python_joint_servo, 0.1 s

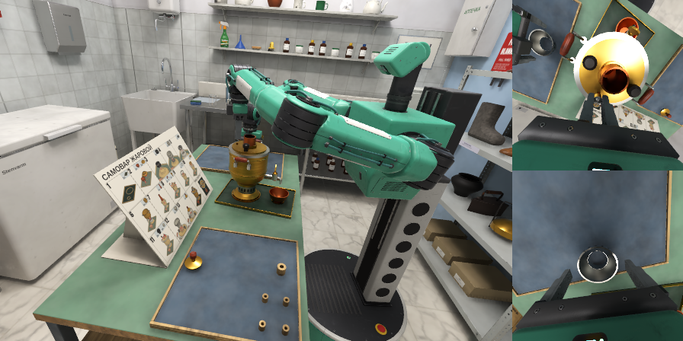R joints 106 47 -111 107 -82 79 -21, 563 -237 89, 0 0 -100, -98 21 0, 102. L joints 106 13 -88 80 105 -98 -103, 606 -12 257, 0 -1 -100, -15 99 -1, 14. Torso joints 536. Base. Camera 557 852 541, -3 -90 -44, -100 0 8
right.servo_j([1.857, 0.826, -1.931, 1.873, -1.428, 1.372, -0.361])
right.gripper.move(0.102)
left.servo_j([1.857, 0.234, -1.530, 1.402, 1.828, -1.712, -1.794])
left.gripper.move(0.014)
torso.move(0.536)
base.move(0.000, 0.000, 0.000)

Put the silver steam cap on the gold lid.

left.servo_j([1.854, 0.233, -1.531, 1.402, 1.825, -1.710, -1.794])
left.gripper.move(0.000)
